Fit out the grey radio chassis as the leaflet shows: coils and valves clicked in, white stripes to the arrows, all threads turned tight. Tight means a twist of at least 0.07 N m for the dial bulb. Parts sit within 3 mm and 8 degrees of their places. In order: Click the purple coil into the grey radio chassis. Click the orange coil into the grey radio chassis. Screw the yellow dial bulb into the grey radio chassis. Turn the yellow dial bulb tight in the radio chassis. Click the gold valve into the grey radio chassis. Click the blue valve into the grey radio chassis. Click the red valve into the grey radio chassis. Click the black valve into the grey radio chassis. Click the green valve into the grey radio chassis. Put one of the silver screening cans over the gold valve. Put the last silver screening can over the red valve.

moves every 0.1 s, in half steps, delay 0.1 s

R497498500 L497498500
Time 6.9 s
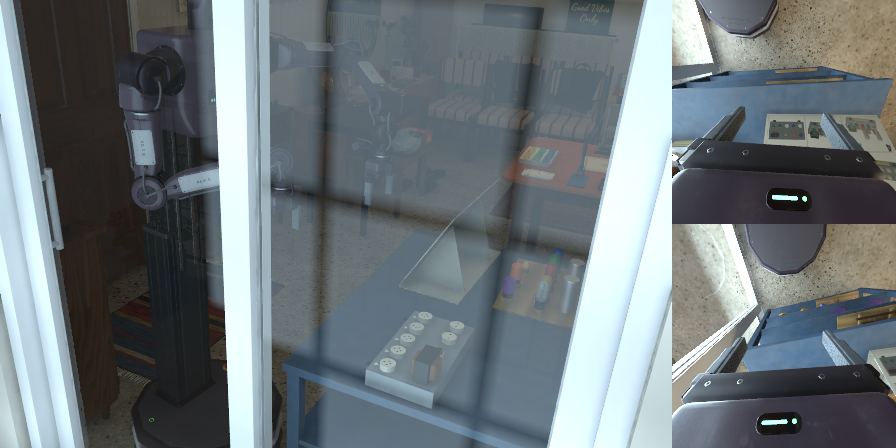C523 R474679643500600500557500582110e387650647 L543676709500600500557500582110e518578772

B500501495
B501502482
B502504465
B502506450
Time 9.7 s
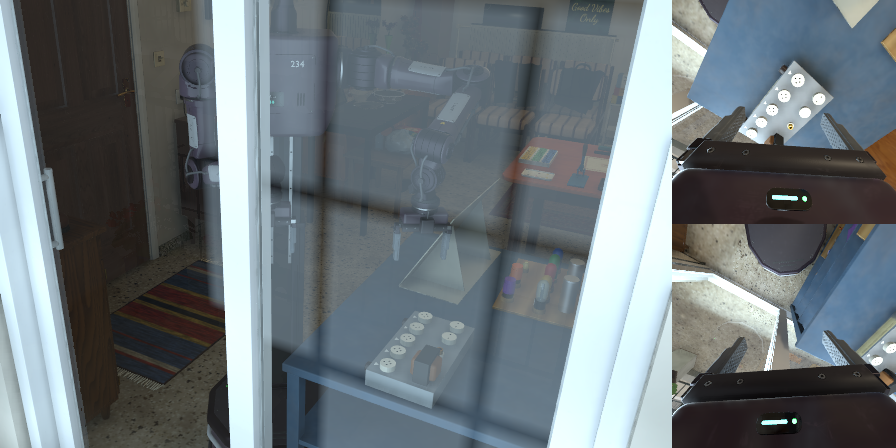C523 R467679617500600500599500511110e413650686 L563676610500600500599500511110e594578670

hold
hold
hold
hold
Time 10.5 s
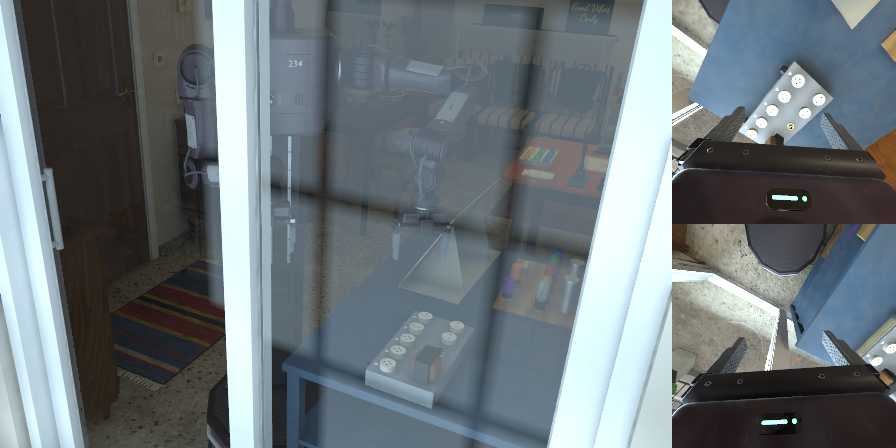C523 R467679618500600500599500512110e413650686 L563676610500600500599500511110e594578671

L543510523500500500460
L568516533500500500460
L583518543
L593520550
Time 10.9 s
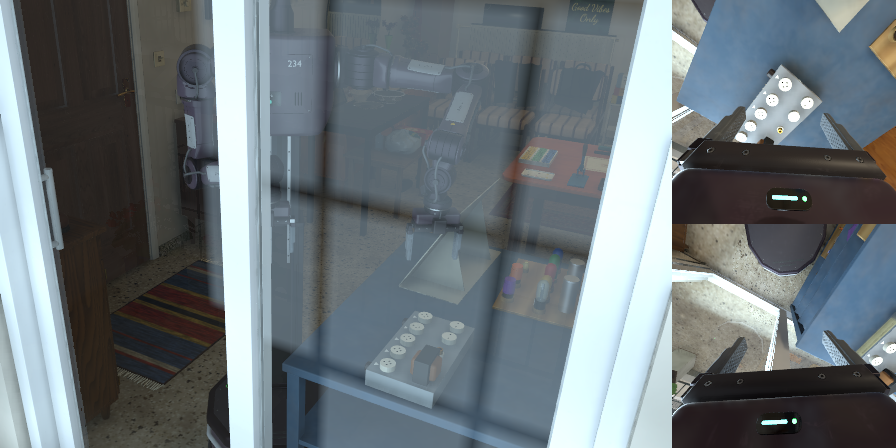C523 R467679618500600500599500512110e413650686 L574679615500600500599500511102e596578677

L594520552498500499460
L592518552498500499472
L589520555
L588520559
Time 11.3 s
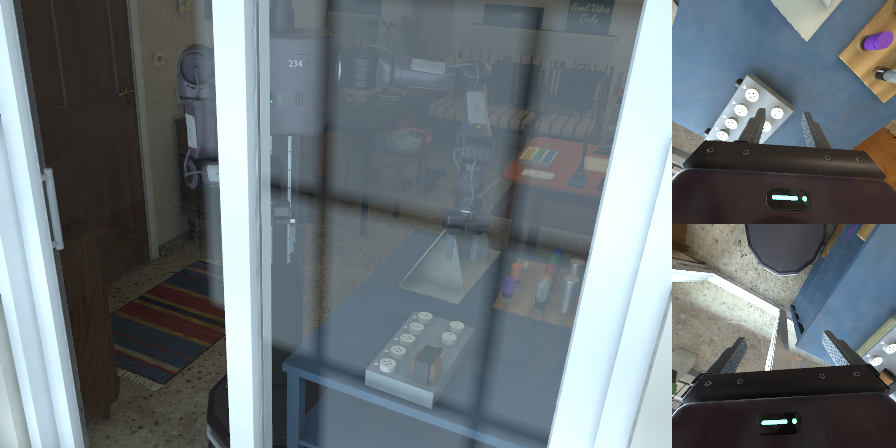C523 R467679618500600500599500512110e413650686 L595683626500600500599500511052e599579690

L584520564
L582520567
L580520573
L576518575
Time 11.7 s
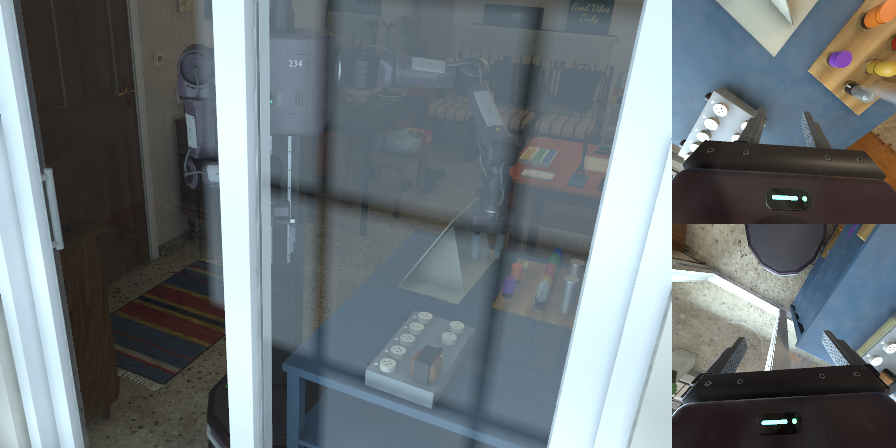C523 R467679618500600500599500512110e413650686 L615689640500600500599500511052e600578700

L574520577
L571520571
L566516565
L549512551
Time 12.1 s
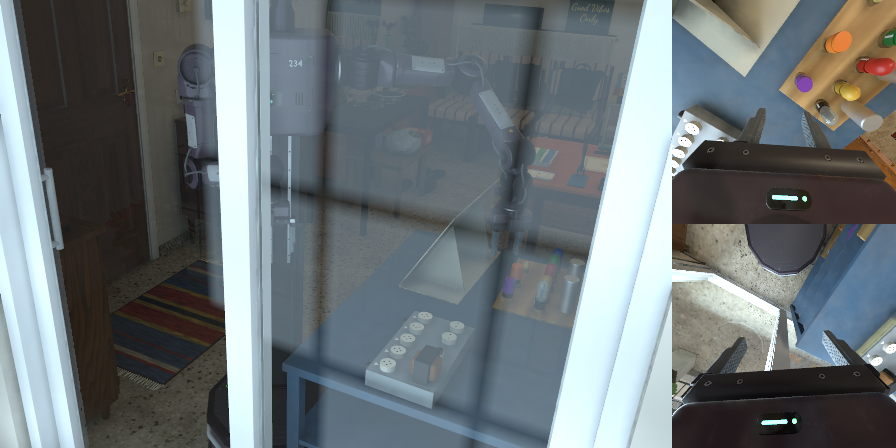C523 R467679618500600500599500512110e413650686 L630693654500600500599500511052e600578706

L531506535
L514500518
L502498507
hold
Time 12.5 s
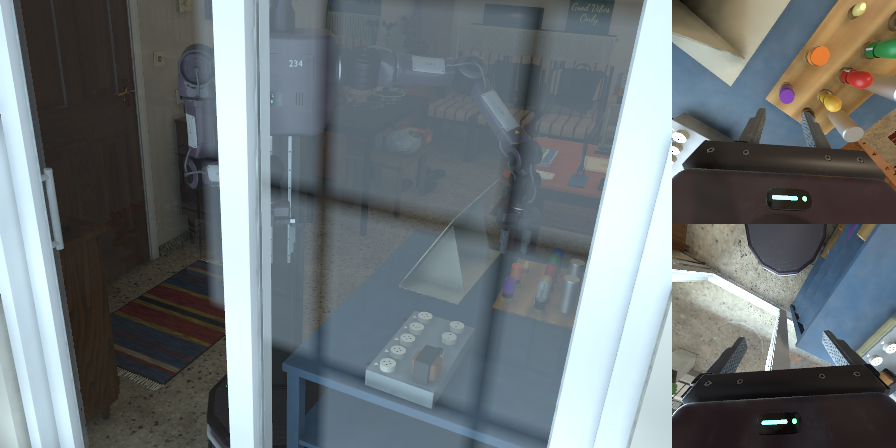C523 R467679618500600500599500512110e413650686 L638695662500600500599500511052e600578707

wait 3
L496498502
L495496503
hold
hold
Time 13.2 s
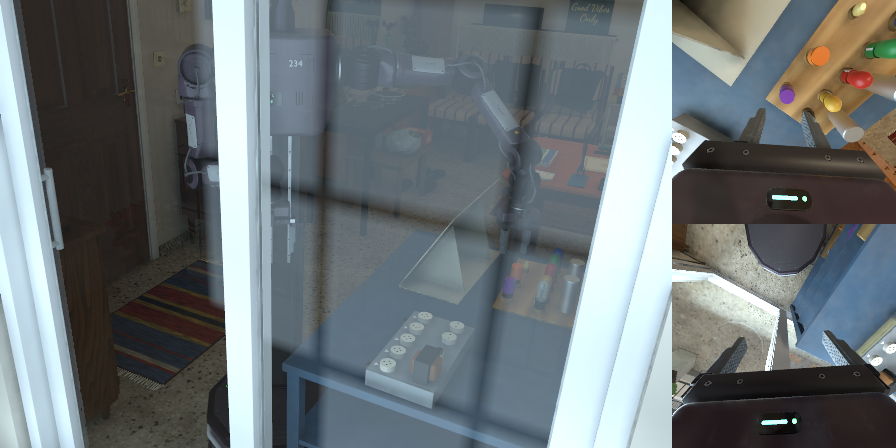C523 R467679618500600500599500512110e413650686 L638695662500600500599500511052e600578707

hold
R499500502 L497496500
R499504502
R499512502e502514497 Le500512503
R496518502e502524497 Le499520507
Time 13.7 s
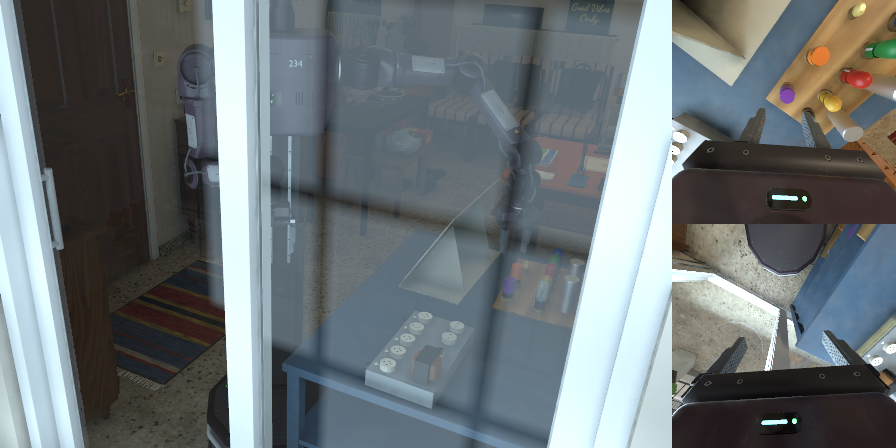C523 R467679618500600500599500512110e413650686 L638695662500600500599500511052e600578707

R496522502e504528495 Le500524510
R499526502e502528497 Le499524512
R499532502e502534497 Le499528512
R498536503e502538497 Le497532513
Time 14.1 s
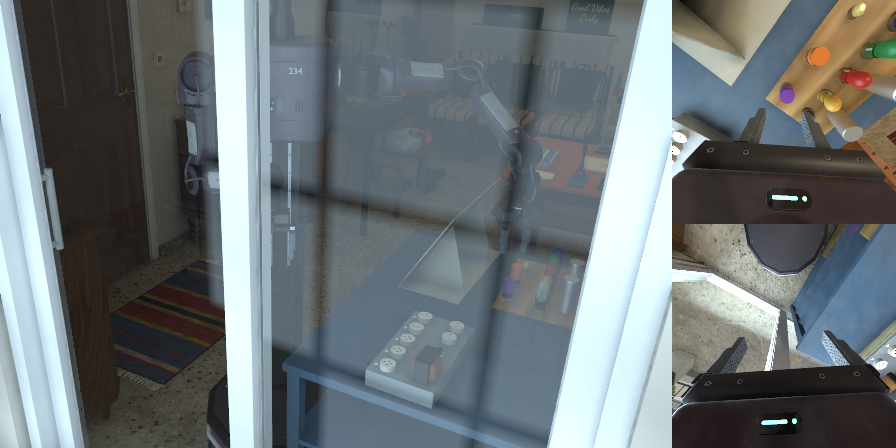C523 R467684618500600500599500512110e413656686 L638695662500600500599500511052e599582711

R496538502e502540497 Le497536513
R499540502e501540496 Le497538513
R499540502e501540496 Le499538512
R496538502e502540497 Le498538509
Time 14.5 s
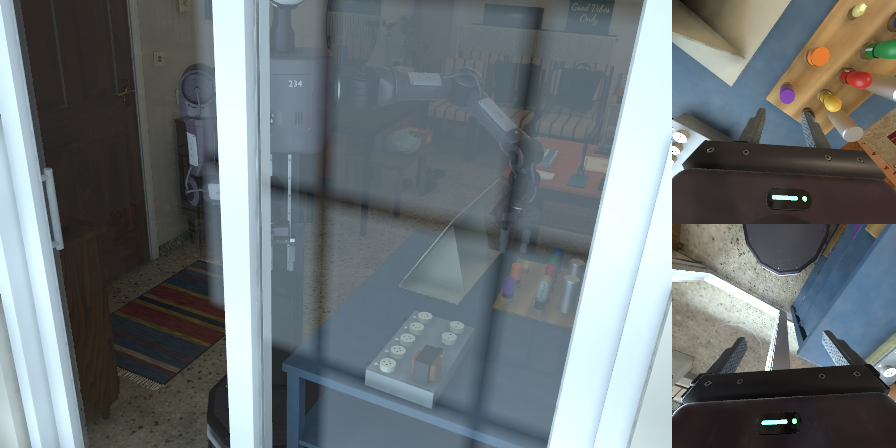C523 R467693618500600500599500511110e413664686 L638695662500600500599500511052e598589715

R496538502e502540497 Le498538509
R499536502e502538497 Le498536506
R499532502e504534495 Le499532504
R499526502e502528497 Le499528502
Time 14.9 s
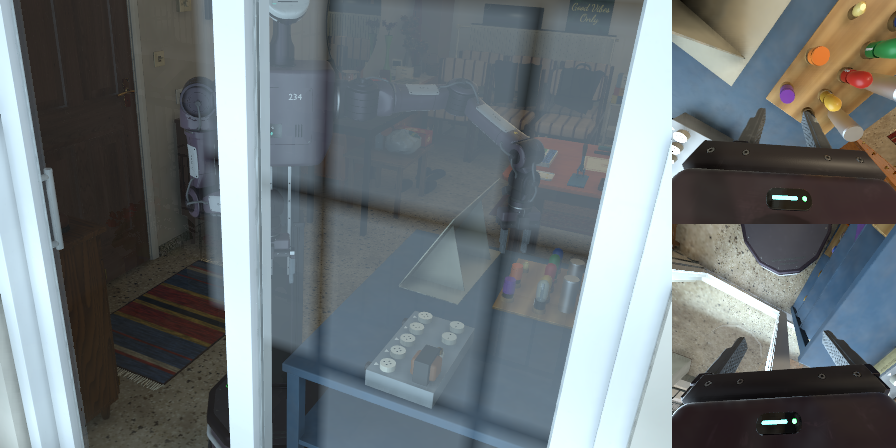C523 R467702618500600500599500511110e413673686 L638695662500600500599500511052e598597718

R499520502e502522497 Le500522500
R499516502e502516497 Le500516497
R496510502e502512497 L498500503
R496504502
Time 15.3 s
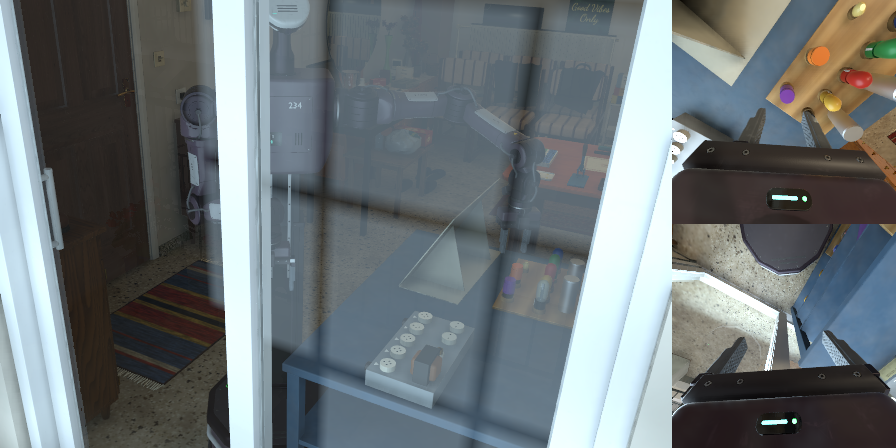C523 R467707618500600500599500512110e413678686 L638695662500600500599500511052e597602720

hold
hold
hold
L500514503
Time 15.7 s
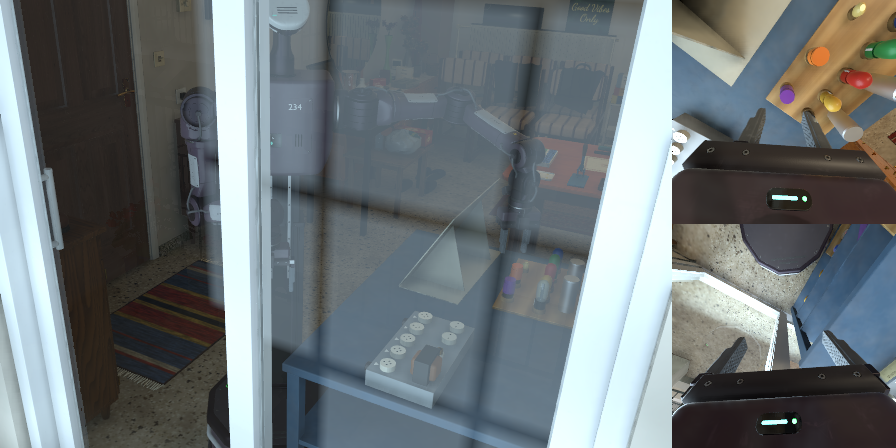C523 R467707618500600500599500512110e413679686 L638695662500600500599500511052e597603720

L503530502
R499500502 L503538502
L500544503
L499546502
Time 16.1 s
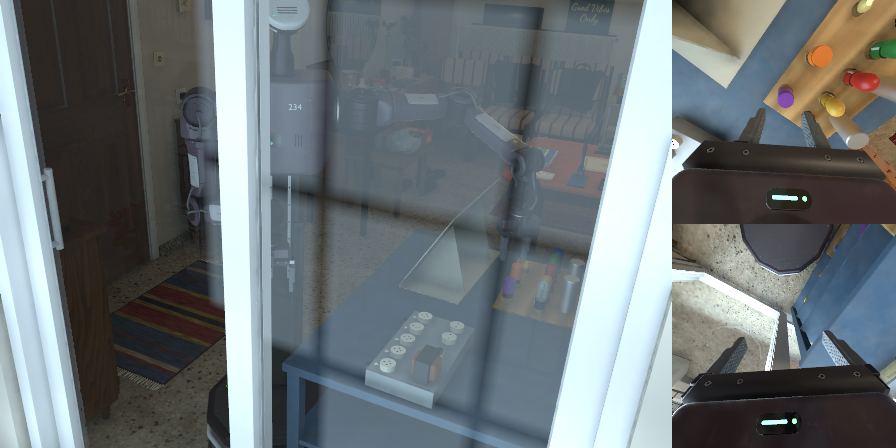C523 R467707618500600500599500512110e413679686 L639700662500600500599500511052e598603718

L499542502
L499534502
L498526503
L498514503
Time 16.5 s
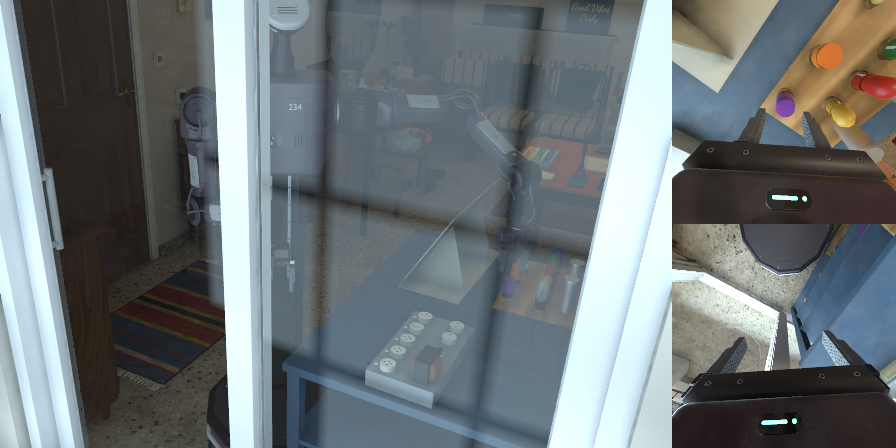C523 R467707618500600500599500512110e413679686 L639711662500600500599500511052e599604714

hold
L497498500
hold
hold
hold
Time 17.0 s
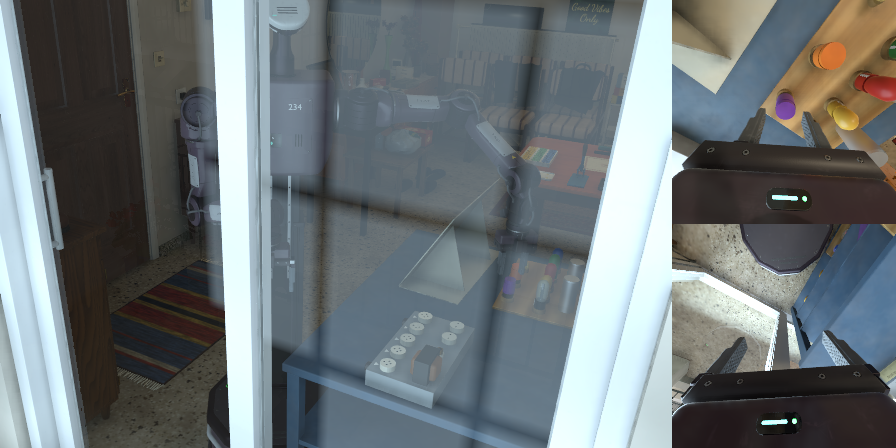C523 R467708618500600500599500512110e413679686 L639712662500600500599500511052e599604713

L500518500
L503538500
L502546501
L499544502
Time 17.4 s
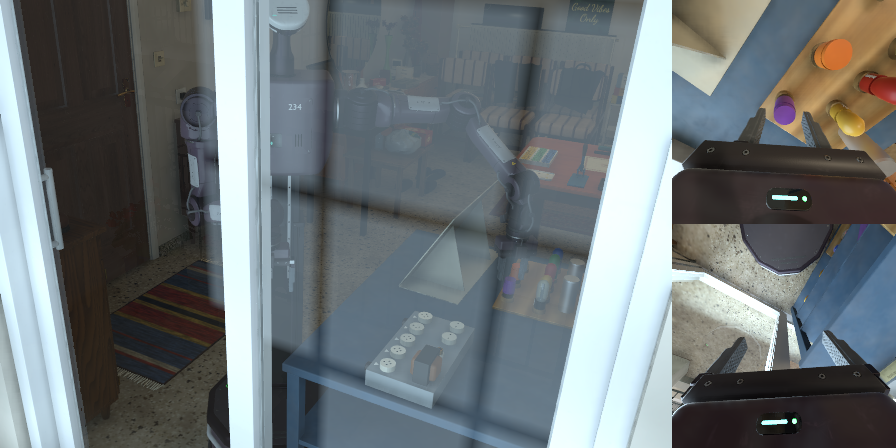C523 R467708618500600500599500512110e413679686 L640718662500600500599500511052e599605710

L498536503
L496526502
hold
L497502500
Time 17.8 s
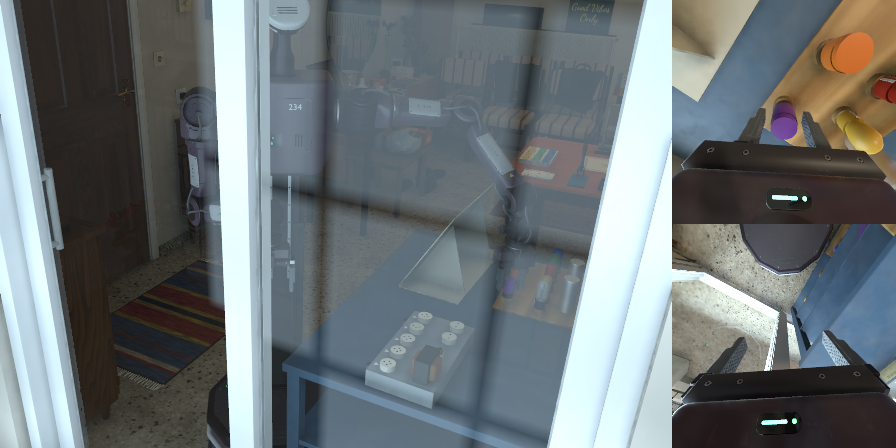C523 R467708618500600500599500512110e413679686 L639726662500600500599500511052e600608705

L499498502
L498498503500500500460
L498496503500500500460
L497496500500500500460
hold
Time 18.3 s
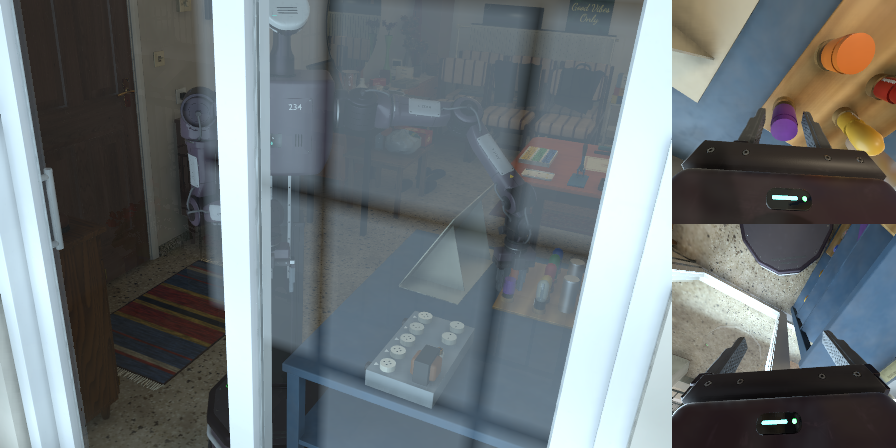C523 R467708618500600500599500512110e413679686 L639726662500600500599500511047e600608705

L497498500500500500461
hold
hold
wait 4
L498476503
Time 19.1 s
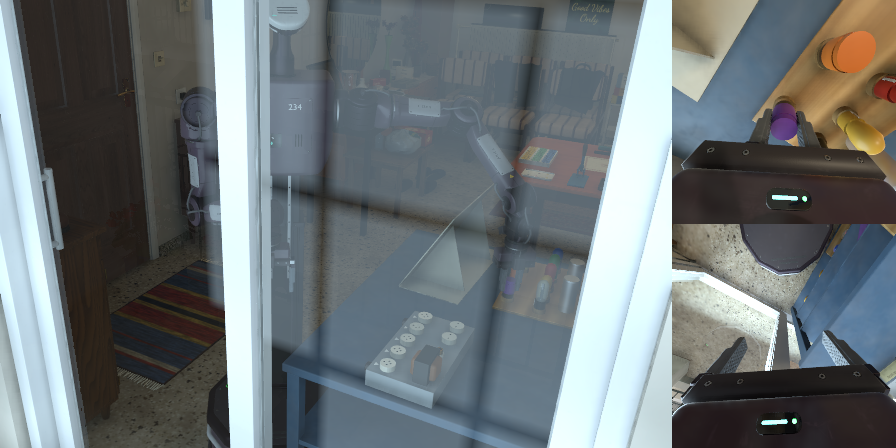C523 R467708618500600500599500512110e413679686 L639726662500600500599500511033e600608705

L496452499
L489438489
L474434475
L458446454
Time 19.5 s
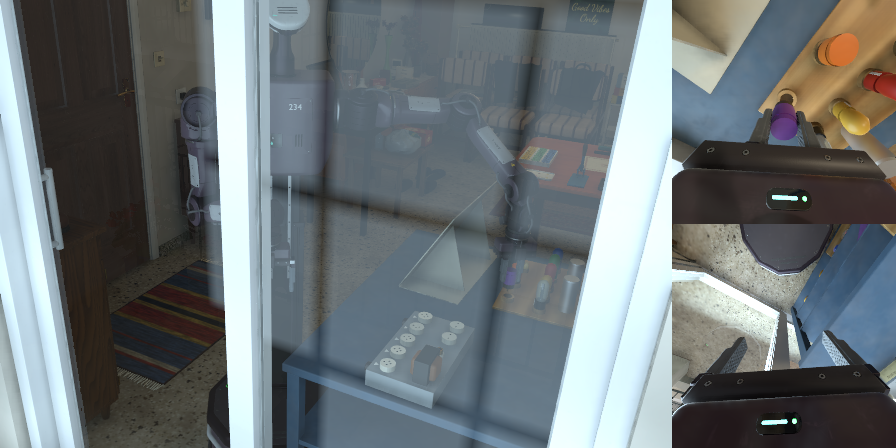C523 R467707618500600500599500512110e413679686 L638716660500600500599500511033e599605709

L442464434
L436474424501502498500
L431478420
L429478419500502500500
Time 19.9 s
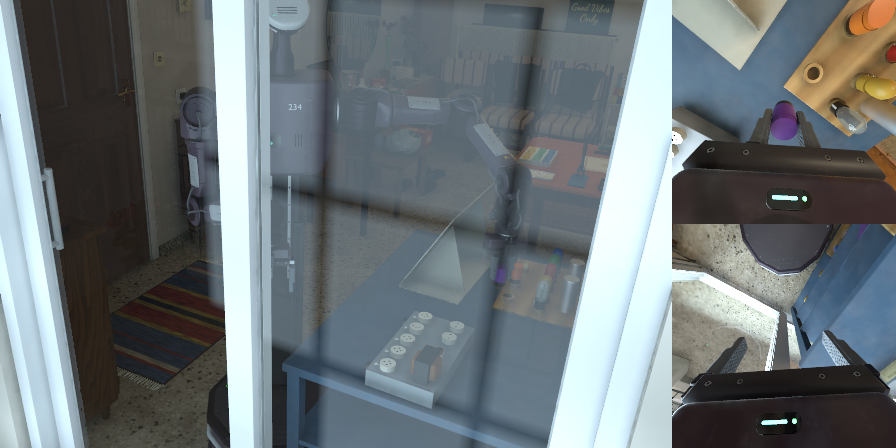C523 R467708618500600500599500511110e413679686 L626708645501600500599499511033e599605708

L428478420
L430478421
L431478420500502500500e498502432
L429478419
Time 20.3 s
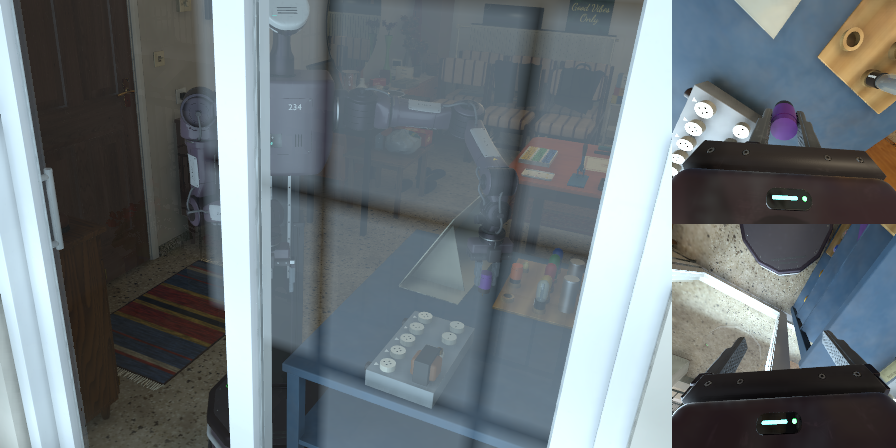C523 R467707618500600500599500512110e413679686 L610704627500600500600500510033e600607697

L431480420
L436488429499502502500
L446498439
L461520459
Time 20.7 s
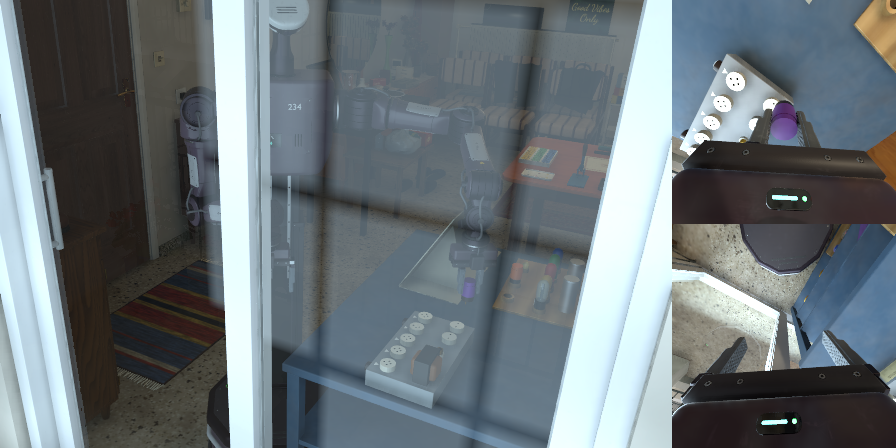C523 R467708618500600500599500512110e413679686 L596701610500600500600500508033e597608682

L474538475
L486542489
L494536498
L499522502
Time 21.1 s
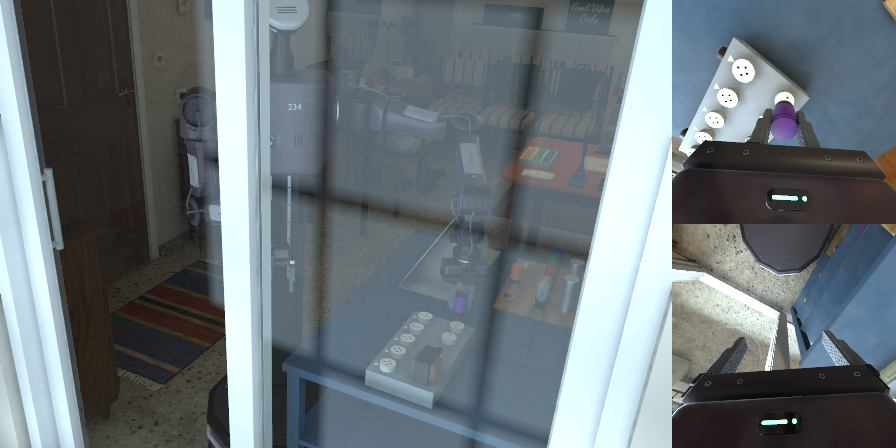C523 R467708618500600500599500512110e413679686 L591708605500600500600500508033e594611674

L499506502
hold
hold
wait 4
L498506503
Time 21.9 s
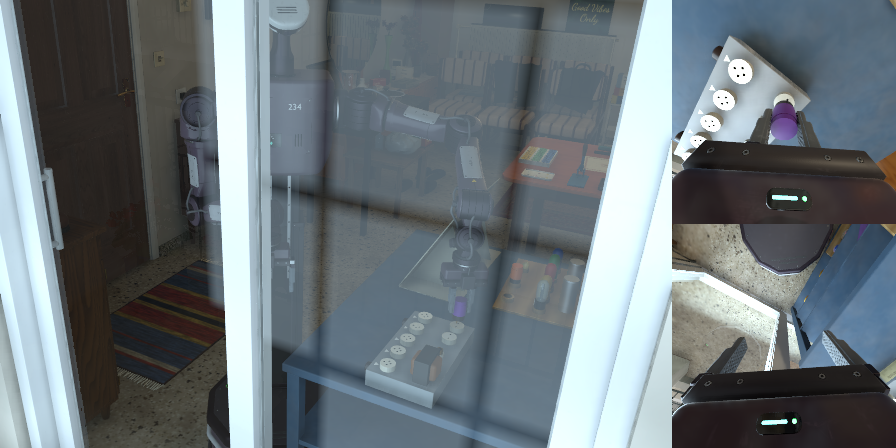C523 R467708618500600500599500512110e413679686 L591711605500600500600500508033e594612673

L498514503
L498516503
L499514502e496500486
L499516502
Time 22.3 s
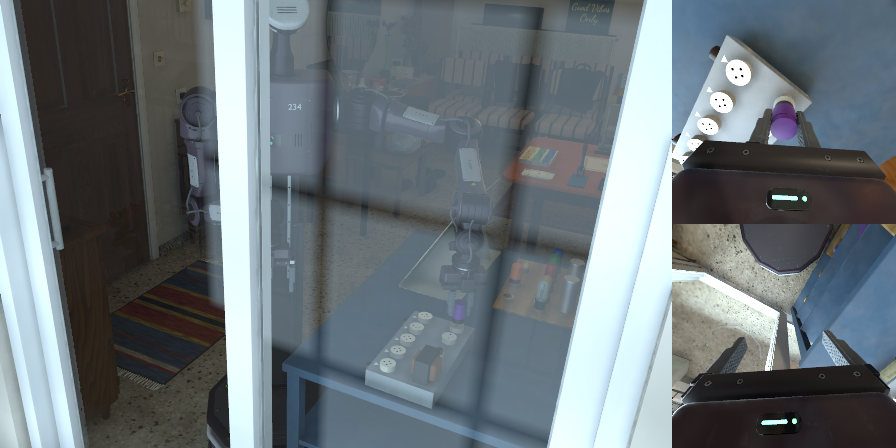C523 R467708618500600500599500512110e413679686 L591714605500600500600500508033e594613672

L498518503
L498520503
L498524503
L498526503
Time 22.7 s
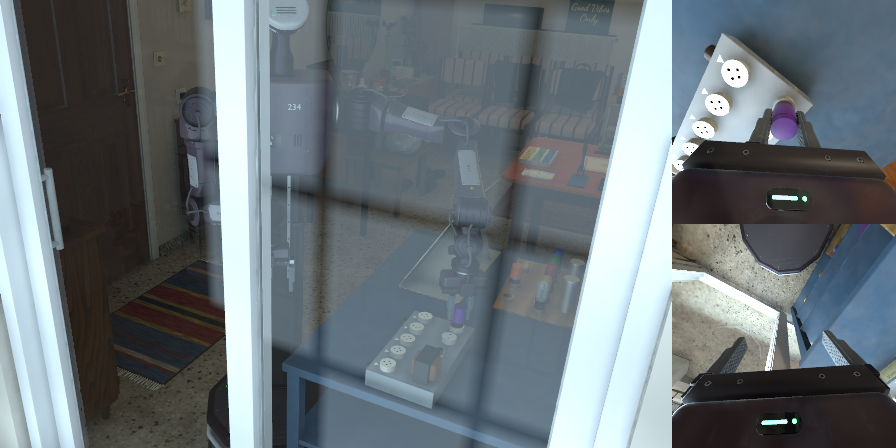C523 R467707618500600500599500512110e413679686 L591716605500600500600500508033e593613671

L499524502
L499518502
L499512502
L498510503
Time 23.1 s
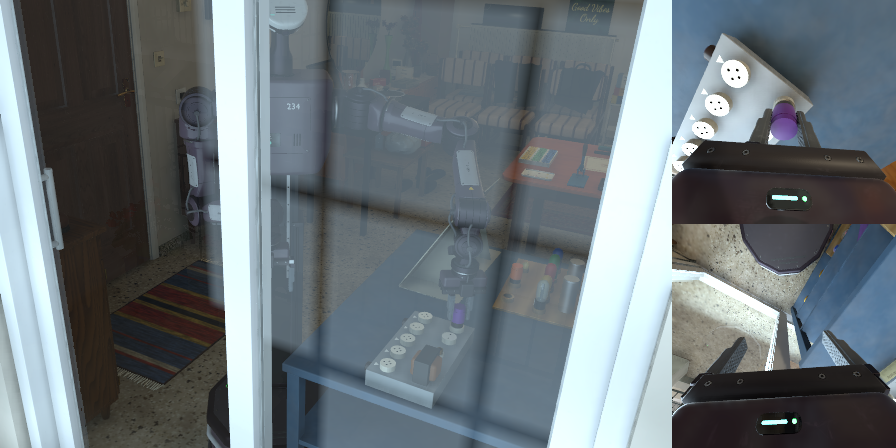C523 R467708618500600500599500512110e413679686 L591716605500600500600500508033e593614671

hold
hold
hold
L499504502
L498500503
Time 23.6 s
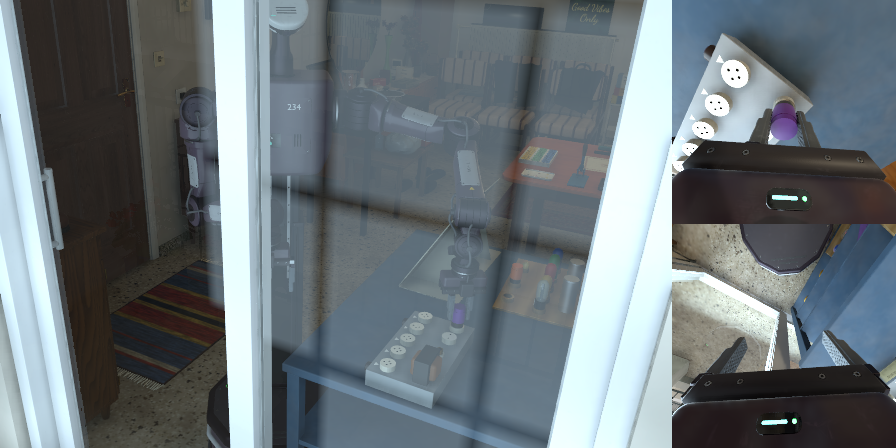C523 R467707618500600500599500512110e413679686 L591716605500600500600500508033e593614671

L498496503
L498494503
hold
hold
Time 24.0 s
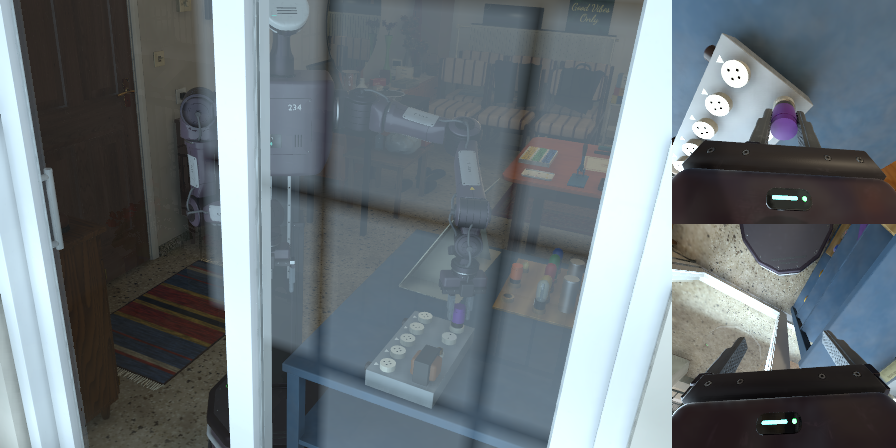C523 R467708618500600500599500511110e413679686 L591716605500600500600500508033e593613672

hold
L497502500
L498508503501500498512
L498510503
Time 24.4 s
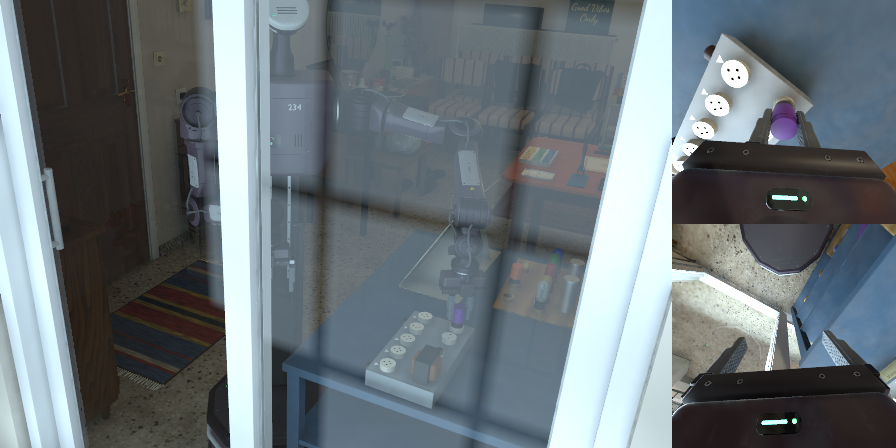C523 R467707618500600500599500512110e413679686 L591716605500600500600500508033e593613672

hold
hold
L497506500500500500500
hold
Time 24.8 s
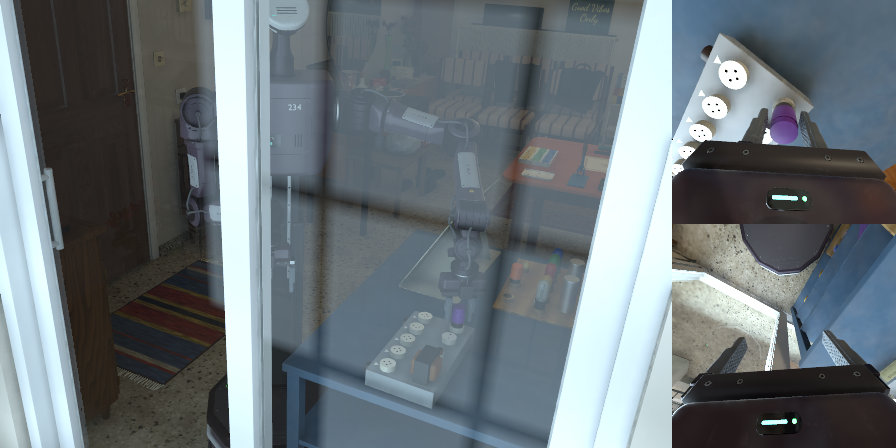C523 R467708618500600500599500512110e413679686 L591718605500600500600500508045e593614671

hold
hold
hold
L499498502
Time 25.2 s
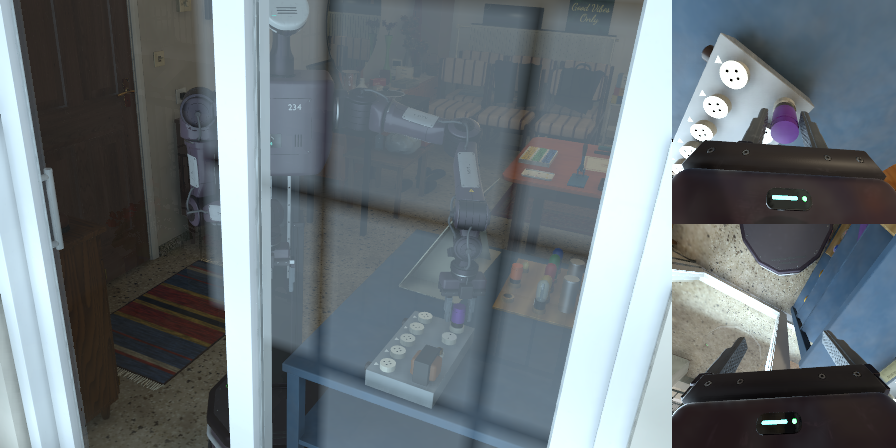C523 R467707618500600500599500512110e413679686 L591718605500600500600500508045e593614671

hold
L499494502
L498476503
L498456503
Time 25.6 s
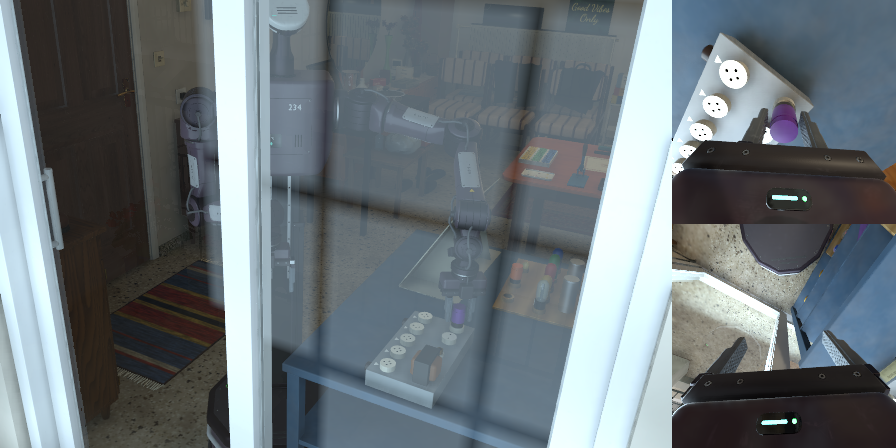C523 R467708618500600500599500512110e413679686 L591717605500600500600500508045e593614671

L499438504
L504428508
L509428515
L516432525
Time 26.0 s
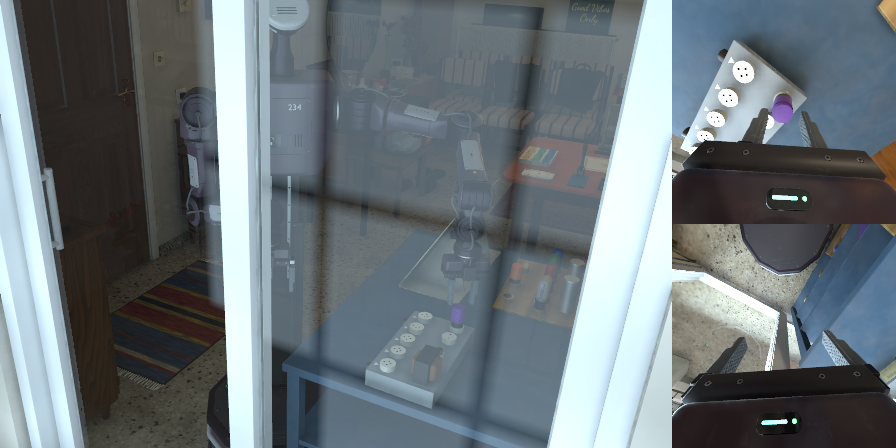C523 R467708618500600500599500512110e413679686 L592705606500600500600500508045e595610675

L525442540
L535458553
L546474567
L553490578500500500507
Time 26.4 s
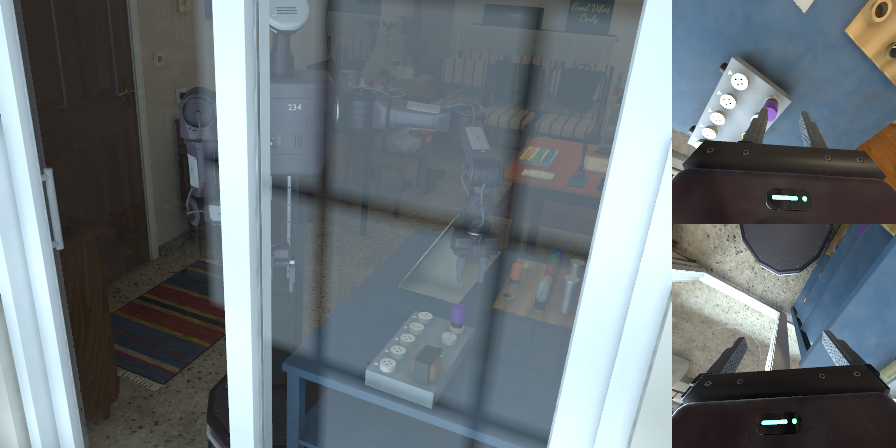C523 R467708618500600500599500512110e413679686 L599692615500600500600500508045e598606685

L557502583
L557508586
L557512586
L557512583
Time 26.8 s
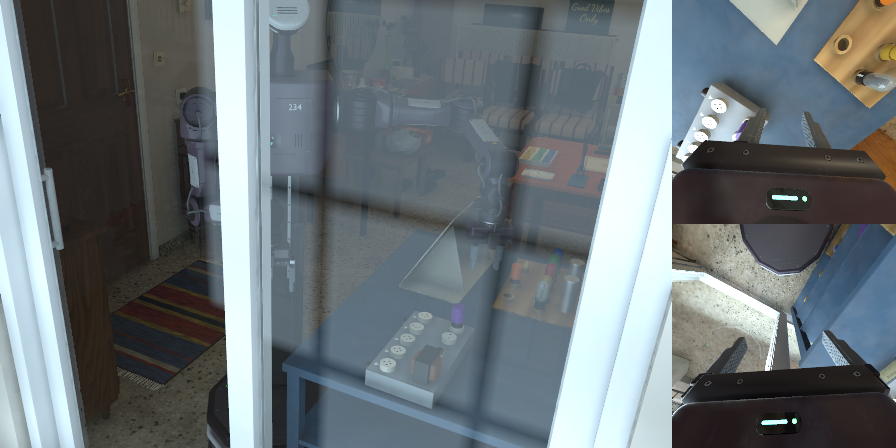C523 R467707618500600500599500512110e413679686 L612693634500600500600500508052e600605702

L557510583
L558510584
L558510584e494498543
L557512583e491500537
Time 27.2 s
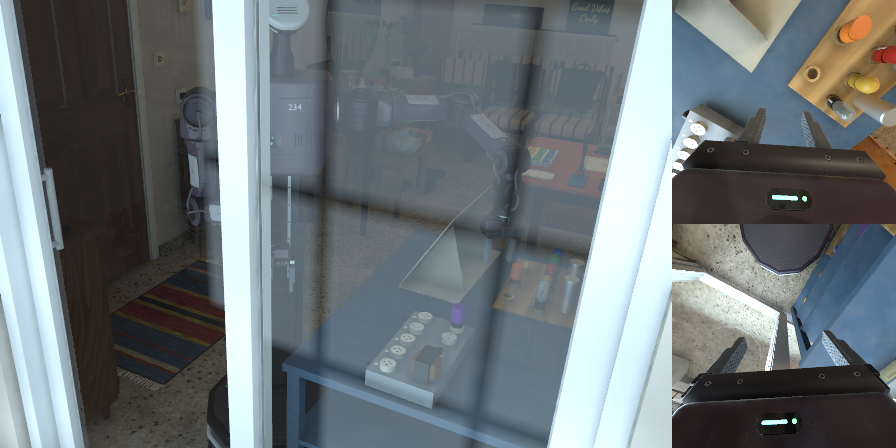C523 R467708618500600500599500511110e413679686 L624696649500600500600500508052e599604715

L558510584e491500534
L558510584
L557510583
L555512579
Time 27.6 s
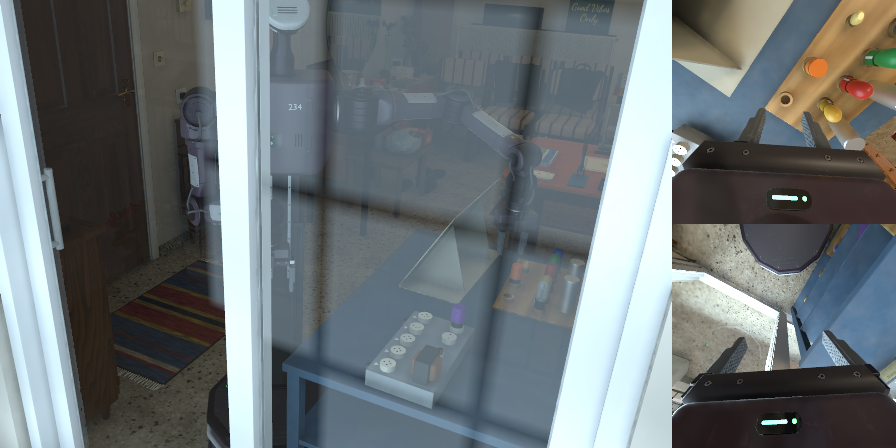C523 R467707618500600500599500512110e413679686 L638699667500600500600500508052e596603723

L543518565
L533526549
L522536533
L513546523
